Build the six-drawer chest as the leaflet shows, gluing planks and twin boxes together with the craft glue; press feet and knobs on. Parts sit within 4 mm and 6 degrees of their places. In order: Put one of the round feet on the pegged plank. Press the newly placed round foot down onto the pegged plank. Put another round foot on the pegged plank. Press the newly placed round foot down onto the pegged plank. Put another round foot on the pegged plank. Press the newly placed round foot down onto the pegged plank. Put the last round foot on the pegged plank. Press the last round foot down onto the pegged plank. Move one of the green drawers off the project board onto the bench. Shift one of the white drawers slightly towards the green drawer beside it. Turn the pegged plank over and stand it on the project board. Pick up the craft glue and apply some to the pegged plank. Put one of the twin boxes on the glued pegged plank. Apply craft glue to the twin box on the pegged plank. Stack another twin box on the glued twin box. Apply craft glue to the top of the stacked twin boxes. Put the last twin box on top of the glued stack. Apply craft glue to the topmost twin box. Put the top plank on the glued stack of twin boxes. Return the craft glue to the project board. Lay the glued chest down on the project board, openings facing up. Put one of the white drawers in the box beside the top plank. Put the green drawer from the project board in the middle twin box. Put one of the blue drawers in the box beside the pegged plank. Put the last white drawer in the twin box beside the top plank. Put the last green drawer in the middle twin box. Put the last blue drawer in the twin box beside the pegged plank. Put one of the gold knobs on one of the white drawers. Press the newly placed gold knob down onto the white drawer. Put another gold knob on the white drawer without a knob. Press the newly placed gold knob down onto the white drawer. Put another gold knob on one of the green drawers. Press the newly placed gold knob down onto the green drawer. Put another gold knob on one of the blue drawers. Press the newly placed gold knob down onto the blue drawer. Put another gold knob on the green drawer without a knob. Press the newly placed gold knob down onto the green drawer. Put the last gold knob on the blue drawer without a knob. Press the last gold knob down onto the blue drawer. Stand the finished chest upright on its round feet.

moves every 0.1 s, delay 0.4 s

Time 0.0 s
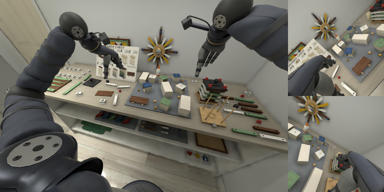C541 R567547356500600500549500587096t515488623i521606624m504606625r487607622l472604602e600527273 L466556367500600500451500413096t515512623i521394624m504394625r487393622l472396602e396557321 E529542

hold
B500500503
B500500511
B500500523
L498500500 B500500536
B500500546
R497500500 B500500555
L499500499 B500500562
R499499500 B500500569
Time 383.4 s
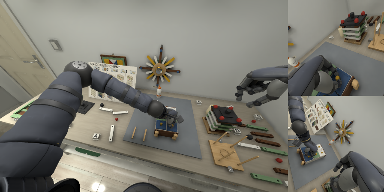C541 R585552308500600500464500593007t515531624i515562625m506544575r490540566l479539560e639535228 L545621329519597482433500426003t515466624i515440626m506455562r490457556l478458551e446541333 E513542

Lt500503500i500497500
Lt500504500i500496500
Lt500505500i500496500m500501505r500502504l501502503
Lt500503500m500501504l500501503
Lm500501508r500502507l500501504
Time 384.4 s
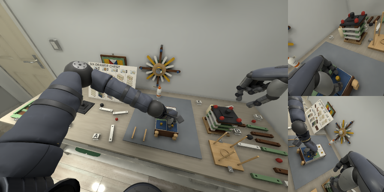C541 R585552308500600500464500593007t515531624i515562625m506544575r490540566l479539560e639535228 L545621329519597482433500426012t515472625i516433626m506456569r490459561l478459555e446541333 E513542

L502490501m500500502
L501493501m500500502r500501501l500500501
hold
hold
Lt500495500i500505500
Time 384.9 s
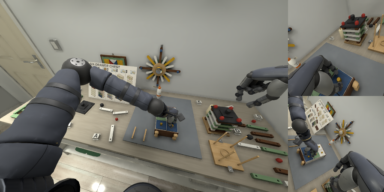C541 R585552308500600500464500593007t515531624i515562625m506544575r490540566l479539560e639535228 L545618329519597482433500426012t515473625i516433626m507456572r490459565l479461559e446539332 E513542

Li500506500
Lt500495500i500506500
Lt500495500i501507500
Lt500495500i501506500
Lt500495500i501507500
Lt500495500i501507500
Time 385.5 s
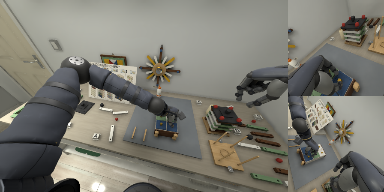C541 R585552308500600500464500593007t515531624i515562625m506544575r490540566l479539560e639535228 L545616329519597482433500426007t515469625i516437626m507456574r490460566l478461560e446537332 E513542

L500500500t499495500i500505499
Lt500495500
L500503500t500491497i501509497r500500499l501500499
L500505500t501495498i501504499m500500497r500500497l501499498
L500506500
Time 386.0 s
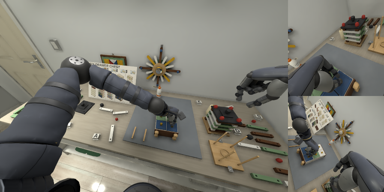C541 R585552308500600500464500593007t515531624i515562625m506544575r490540566l479539560e639535228 L545616329519597482433500426000t515462625i517446626m507456574r490460566l478461560e446537332 E513542

L500506500
L500506500t500495498m500500498r500499499l500500499
L500508500t502482493i503516493r500499498l500500498
L500510500t503471487i505528485m500500497r500499497l500500498
L500512501t503473488m500500497l500500498
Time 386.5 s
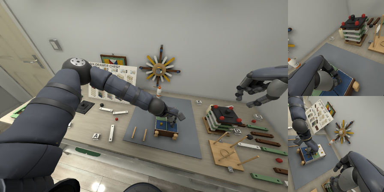C541 R585552308500600500464500593007t515531624i515562625m506544575r490540566l479539560e639535228 L545618329519597482433500426000t515461625i517450625m507456572r490460564l479461558e446539332 E513542

L499512501t502478491i504522489m500500497r500499497l500499498
Lt501484494i503516493
Lt500490497i501511496m500499500r500500499
Lt500492498i501508497m500500502r500501502l501500501
Lm500500503l501501502
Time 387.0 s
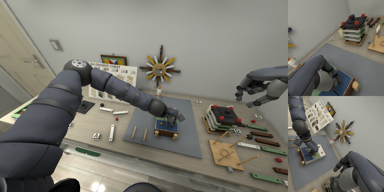C541 R585552308500600500464500593007t515531624i515562625m506544575r490540566l479539560e640536229 L546619330520596483433501426000t515460624i517451625m507456569r490459561l479460556e447540333 E513542

Lr500500502
L500510501
L500500500t500496498i501503498m500500502r500500502l500500501e503494499
L500490500t499503499i499494500m500500503l500500502
L501483500t499508500i498487501m500500504r500500502
L500480500t500507500i498485501r500500502l500500502
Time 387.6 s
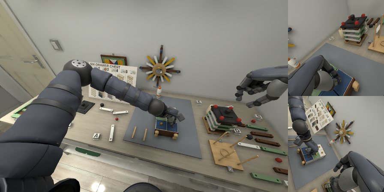C541 R585551308500600500464500593007t515531624i515562625m506544575r490540566l479539560e640536229 L546619330520596483433501426000t516460625i517450625m507456569r490459561l479460556e447540333 E513542

L499488499i499492500r500500502l500500502
L499496499
Lr500501501
Lr500501501
Li500499500
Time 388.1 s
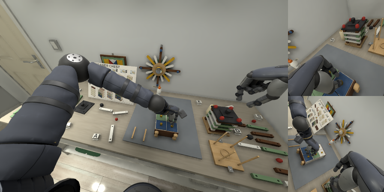C541 R585552308500600500464500593007t515531624i515562625m506544575r490540566l479539560e639535228 L545613329519597482433500426003t515467624i515440626m507456573r490459564l479460558e446534331 E513542

Lt515494500i500492501m499501504r500500502
Lt538478491i498458497m498491530r499500517l500501506
Lt548460477i504436486m496449551r496473548l496493530
Lt534448462i510435474m497404531r493421546l487458544
Lt504446456i510460475m500406499r493402515l479424523
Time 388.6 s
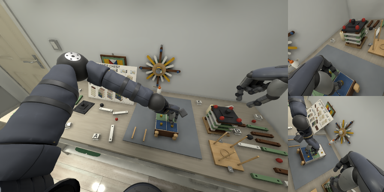C541 R585552308500600500464500593007t515531624i515562625m506544575r490540566l479539560e639535228 L545612329519597482433500426006t515469624i515438625m507456574r490460566l478460559e446534331 E513542

Lt490464470i508482485r496424483l485427495
Lt490486489i503497497r500477488l495462486
Lt496501503i498508508m500500499r500497497l500491493
Lt498514510i491539525m499538518r501521512l501508506
Lt489526513i491570526m500586505r504569509l506539513
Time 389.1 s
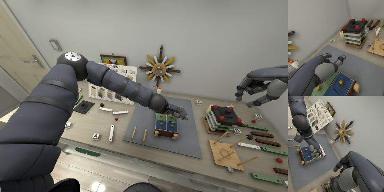C541 R585552308500600500464500593007t515531624i515562625m506544575r490540566l479539560e639535228 L545612329519597482433500426031t569422596i521368608m502385625r485410622l468439602e446534331 E513542

Lt476538508i495575515m502593469r507592475l515571494
Lt465541496i500554501m503561450r506569450l516566466
Lt470541494i501528496r503527454l505537461
Lt471542491i500514497l505509475
Lt473540492m500500496r500500494l504500493
